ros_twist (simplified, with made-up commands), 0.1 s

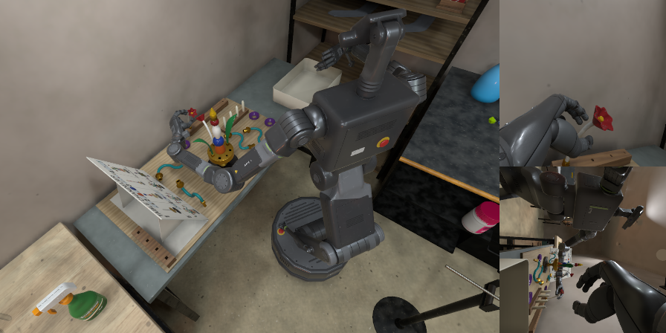R 485 -170 1081, 21 89 -40, -82 38 42, 23, tips 15 28 125, 24 65 125, 6 65 125, -10 41 65, -21 39 59. L 516 507 991, 62 -73 -28, -75 -44 -49, 28, tips 15 -25 125, 23 -68 125, 6 -68 125, -10 -40 66, -21 -39 60. Base. Camera -502 563 1876, 56 -19 -80, -38 -92 -4

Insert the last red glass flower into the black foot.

right_twist: {linear: {x: 0.000, y: 0.000, z: 0.000}, angular: {x: 0.00, y: 0.00, z: 0.00}}
right_gripper: {position: 0.023}
right_thumb: {thumb_x: 0.000, thumb_y: 0.000, thumb_z: 0.000}
right_index: {index_x: 0.000, index_y: 0.000, index_z: 0.000}
right_middle: {middle_x: 0.000, middle_y: 0.000, middle_z: 0.000}
right_ring: {ring_x: 0.000, ring_y: 0.000, ring_z: 0.000}
right_little: {little_x: 0.000, little_y: 0.000, little_z: 0.000}
left_twist: {linear: {x: -0.004, y: 0.006, z: -0.003}, angular: {x: 0.00, y: 0.00, z: 0.00}}
left_gripper: {position: 0.028}
left_thumb: {thumb_x: 0.000, thumb_y: 0.000, thumb_z: 0.000}
left_index: {index_x: 0.000, index_y: 0.000, index_z: 0.000}
left_middle: {middle_x: 0.000, middle_y: 0.000, middle_z: 0.000}
left_ring: {ring_x: 0.000, ring_y: 0.000, ring_z: 0.000}
left_little: {little_x: 0.000, little_y: 0.000, little_z: 0.000}
cmd_vel: {linear: {x: 0.000, y: 0.000}, angular: {z: 0.00}}
